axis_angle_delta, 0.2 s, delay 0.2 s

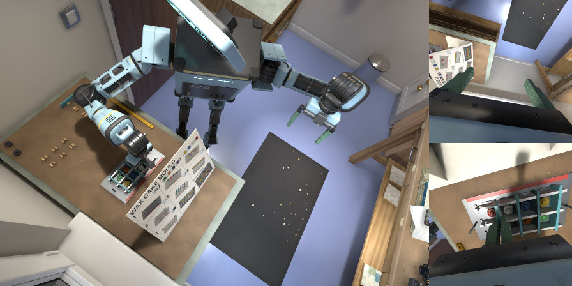R 439 -284 935, 0 1 -100, 84 -54 0, 5. L 402 325 1279, 29 -17 -94, 51 86 0, 110. Base. Camera 782 -131 1974, -40 16 -90, -1 98 18

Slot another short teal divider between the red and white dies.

right position: 0.0 0.1 -0.8; gripper: 0.0
left position: 0.0 0.0 0.0
base: 0.0 0.0 0.0
